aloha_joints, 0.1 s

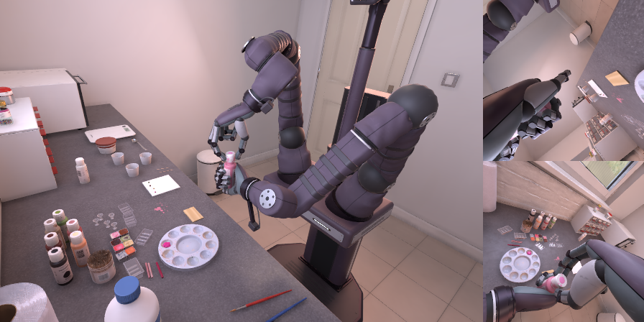R joints -56 20 -24 84 135 -81 -99, 518 -18 257, 0 1 -100, 73 -69 0, 21, tips 8 23 140, 24 57 141, 6 61 142, -9 32 70, -22 32 62. L joints -4 26 2 125 -98 -60 -61, 571 -71 163, 65 -76 -8, 76 64 13, 0, tips 73 -108 89, 22 -29 64, 6 -25 55, -11 -23 52, -26 -27 67. Torso joints 479. Camera 910 514 594, -56 -68 -47, -79 61 5
[-0.066, 0.445, 0.031, 2.179, -1.703, -1.053, -1.059, 0.00, 0.073, -0.108, 0.089, 0.022, -0.029, 0.064, 0.006, -0.025, 0.055, -0.011, -0.023, 0.052, -0.026, -0.027, 0.067, -0.976, 0.353, -0.413, 1.469, 2.356, -1.410, -1.729, 0.19, 0.008, 0.023, 0.140, 0.024, 0.057, 0.141, 0.006, 0.061, 0.142, -0.009, 0.032, 0.070, -0.022, 0.032, 0.062, 0.479]

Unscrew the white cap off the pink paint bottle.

[-0.065, 0.446, 0.031, 2.178, -1.705, -1.057, -1.061, 0.00, 0.071, -0.109, 0.089, 0.022, -0.033, 0.060, 0.005, -0.031, 0.055, -0.011, -0.026, 0.048, -0.026, -0.028, 0.063, -0.989, 0.519, -0.495, 1.280, 2.439, -1.700, -1.405, 0.04, 0.018, 0.038, 0.137, 0.023, 0.053, 0.139, 0.006, 0.054, 0.139, -0.009, 0.032, 0.067, -0.022, 0.032, 0.060, 0.479]
